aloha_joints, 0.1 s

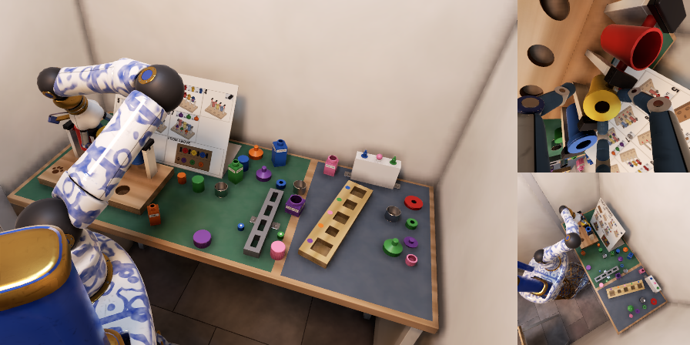R joints -111 -58 -90 122 -91 76 98, 519 -116 156, 36 -31 -88, 65 -59 47, 63, tips 0 -54 147, 28 14 146, -28 14 146. Torso joints 532. Base. Camera -513 -164 838, 69 -31 -66, -37 -93 5
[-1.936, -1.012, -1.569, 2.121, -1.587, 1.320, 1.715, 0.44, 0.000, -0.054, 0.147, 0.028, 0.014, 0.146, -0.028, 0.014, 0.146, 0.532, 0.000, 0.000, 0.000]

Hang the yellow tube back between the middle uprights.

[-1.940, -1.015, -1.575, 2.108, -1.590, 1.317, 1.706, 0.33, 0.000, -0.055, 0.147, 0.018, 0.013, 0.144, -0.018, 0.013, 0.143, 0.532, 0.000, 0.000, 0.000]
